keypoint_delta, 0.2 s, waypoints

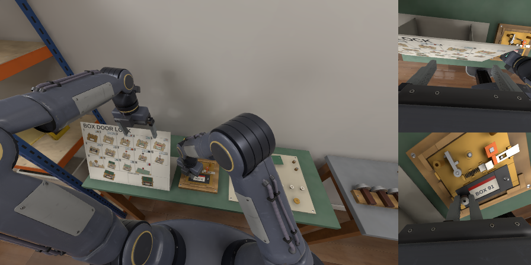R -40 677 331, 0 100 0, 85 0 -53, 16. L -233 437 391, 0 100 0, 99 0 -14, 110. Base. Camera 1589, 0 74 67, 100 0 0

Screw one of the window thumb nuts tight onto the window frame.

R499500500524501499482500502 L501500500499500500499500500 B500500501
